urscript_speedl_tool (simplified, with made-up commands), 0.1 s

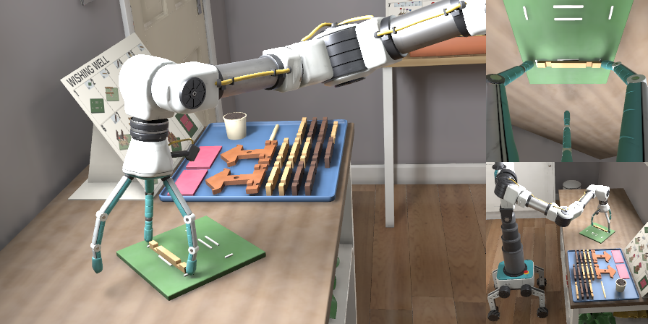R -216 550 961, -16 98 -11, 9 -10 -99, 153, tips 0 -83 199, 72 42 199, -72 41 200. Base. Camera 1383, -4 38 92, 100 10 0

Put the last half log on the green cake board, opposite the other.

speedl(in_tool([0.002, -0.011, -0.003, 0.00, 0.00, 0.00]), a=5)
rq_move(32)
set_thumb([0.000, 0.000, 0.000])
set_index([0.000, 0.000, 0.000])
set_middle([0.000, 0.000, 0.000])
set_base([0.000, 0.000, 0.00])
